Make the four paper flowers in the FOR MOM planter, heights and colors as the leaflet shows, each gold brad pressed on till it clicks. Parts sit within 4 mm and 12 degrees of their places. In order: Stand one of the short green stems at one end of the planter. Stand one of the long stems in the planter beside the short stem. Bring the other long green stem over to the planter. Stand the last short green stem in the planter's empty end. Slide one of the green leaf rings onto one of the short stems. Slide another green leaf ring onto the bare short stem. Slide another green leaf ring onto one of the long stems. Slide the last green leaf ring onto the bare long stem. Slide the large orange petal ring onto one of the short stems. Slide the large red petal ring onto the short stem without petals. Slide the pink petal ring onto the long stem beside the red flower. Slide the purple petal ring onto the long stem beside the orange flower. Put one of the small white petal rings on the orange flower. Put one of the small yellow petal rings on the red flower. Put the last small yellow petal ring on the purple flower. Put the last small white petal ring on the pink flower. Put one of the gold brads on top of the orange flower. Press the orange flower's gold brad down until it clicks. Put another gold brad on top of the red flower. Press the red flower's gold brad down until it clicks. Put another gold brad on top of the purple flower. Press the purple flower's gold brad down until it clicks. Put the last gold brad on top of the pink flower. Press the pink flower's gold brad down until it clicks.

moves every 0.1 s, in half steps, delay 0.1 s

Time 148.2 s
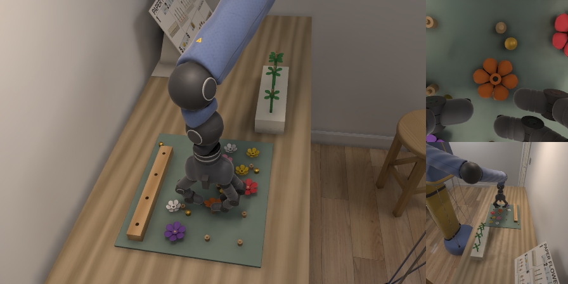C545 R490689389500600500599500483027t500466659i515524660m485508660e542561473

Rt500498500i500510500m500524500
Rt500494505i500517507m500530507
Rt500493506m500528506
Rm500515505
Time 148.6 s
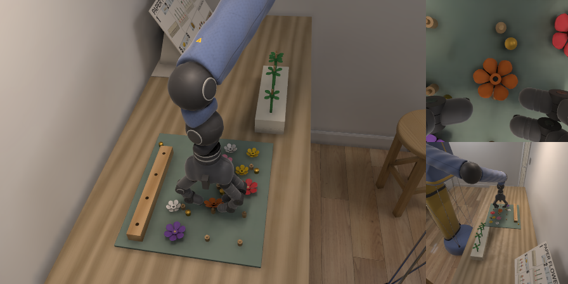C545 R490689389500600500599500483040t500465660i515530661m485524662e542561473

hold
hold
hold
hold
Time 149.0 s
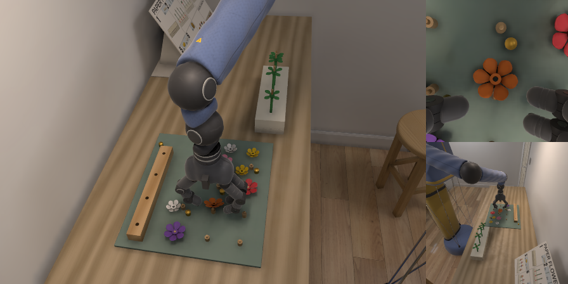C545 R490689389500600500599500483056t500460665i515539667m485539667e542561473

hold
R501492502500506500500
R500488506502512499500t500500501
R501490504502516499500
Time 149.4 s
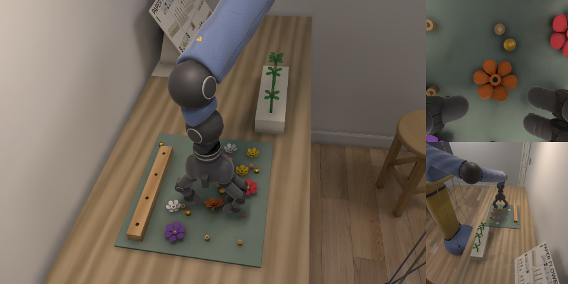C545 R490688390500600500598500481056t500460665i515539667m485539667e542561474

R500492500502520499500
R502494501505522497500
R500496500505522497500e486484483
R501498498503522497500e482470482
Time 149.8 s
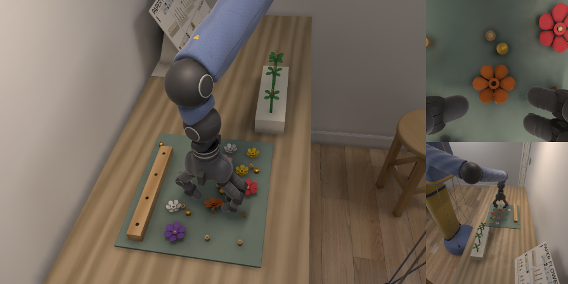C545 R490687391502600502594499467056t500460666i515539667m485539667e542561473

R500494500503522497500
R502496501503520497500
R502498501502520499500
R500498500502520499500e489486486
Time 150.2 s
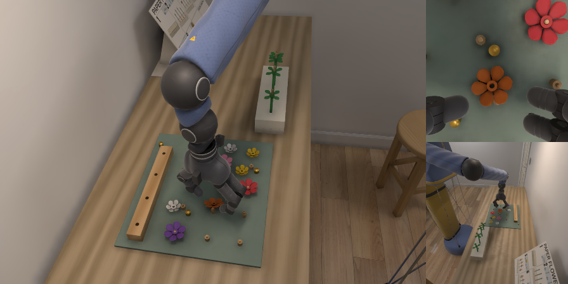C545 R490687392505600504587498450056t500460666i515539667m485539667e540558470

R500496500503520497500e483470480
R499494498503518497500
R502498499503518497500
R502498501503520497500
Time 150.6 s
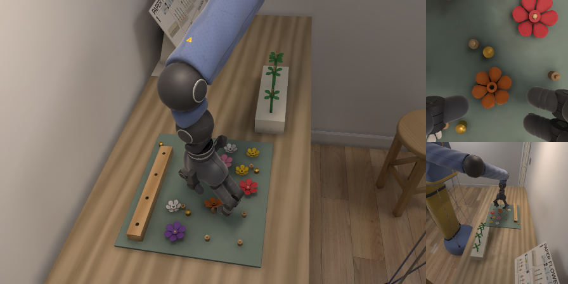C545 R489687392507600505578498438056t500460666i515539667m485539667e538554468

R502498501502518499500
R500498500501518498500e494494492
R500496500501518496500
R501496498503516497500e495492490
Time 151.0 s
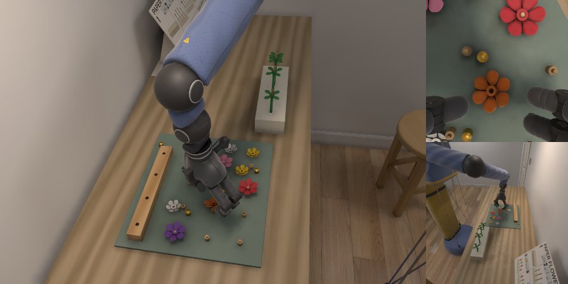C545 R489687393510599505568497427056t500460666i515539667m485539667e537555467

R502498499503516497500e495492490
R501496498501518498500
R501496498501518498500e497504495
R500498500501518496500e496496493
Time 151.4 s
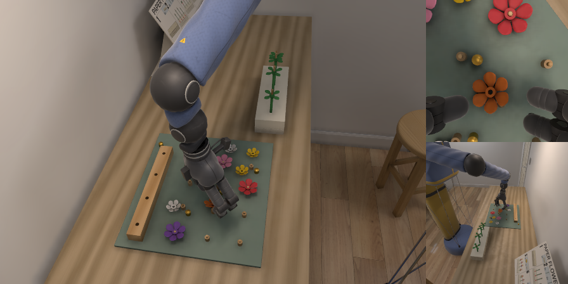C545 R490686393512599504557496418056t500460666i515539667m485539667e537553466

R498498499501518496500e496492493
R500498500501516496500e493490489
R502498501501516498500
R502498501501518498500e500500500
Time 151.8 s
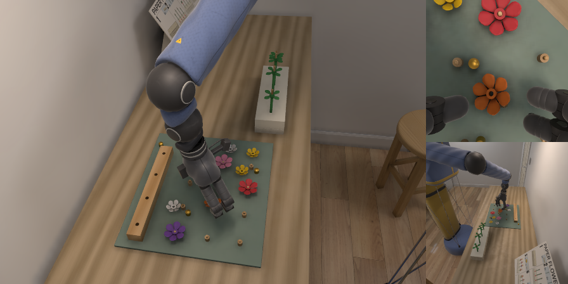C545 R489686393516599503546496411056t500460666i515539667m485539667e535551464

R502498501501518496500
R501498498501518496500
R501498498501518496500
R502498501501516498500e500504500
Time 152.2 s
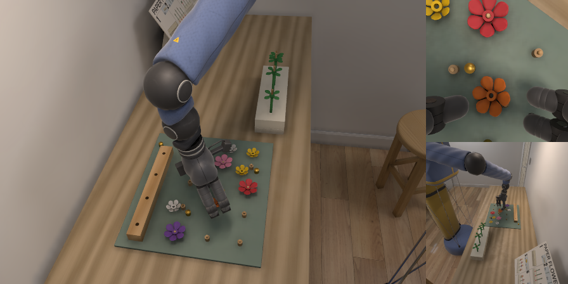C545 R489686393518598501533495406056t500460666i515539667m485539667e536552465

R502498501501516498500e497494497
R500498500501518496500e497488495
R501498498499518496500
R500498500499518498500
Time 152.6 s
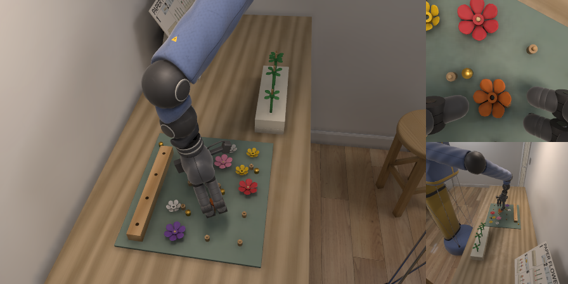C545 R489687394521598499520495402056t500460666i515539667m485539667e535550465

R502498501499518498500
R500498500501512498500
R501498498
hold
